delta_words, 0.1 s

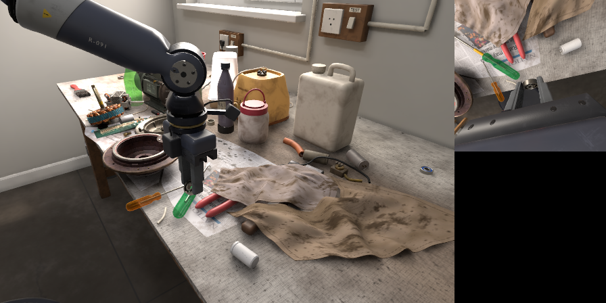R -71 338 473, -1 100 0, 61 1 -79, 30. Base. Camera 461, 0 49 87, 100 0 0

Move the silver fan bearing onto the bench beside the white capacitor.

R right 19 down 21 near 31 cw 4 close 3 B500500500
